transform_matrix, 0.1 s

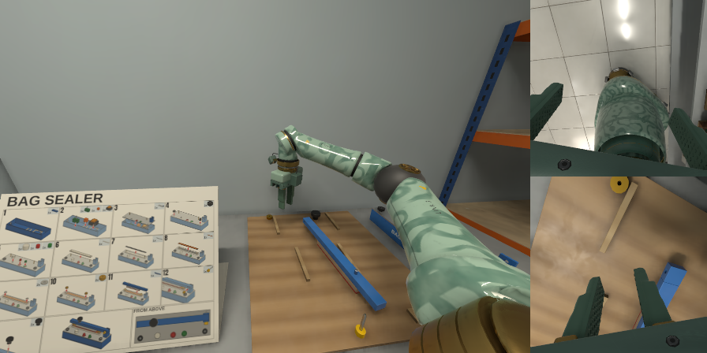R 544 -497 127, 1 1 -100, 1 -100 -1, 33. L 330 350 63, -7 -1 -100, 49 -87 -3, 110. Base. Head -46 20. Camera 223 -67 420, 65 -67 -35, -72 -70 0
right matrix: 1.000 0.010 0.006 0.544 0.010 -1.000 0.007 -0.497 0.006 -0.007 -1.000 0.127; gripper: 0.033
left matrix: 0.867 0.493 -0.072 0.330 0.494 -0.870 -0.006 0.350 -0.065 -0.030 -0.997 0.063; gripper: 0.110
base: 0.000 0.000 0.000
head: -0.800 0.355

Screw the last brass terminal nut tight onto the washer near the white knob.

right matrix: 0.985 0.171 0.010 0.576 0.171 -0.985 0.002 -0.502 0.010 -0.001 -1.000 0.115; gripper: 0.035
left matrix: 0.867 0.493 -0.072 0.330 0.494 -0.870 -0.006 0.350 -0.065 -0.031 -0.997 0.063
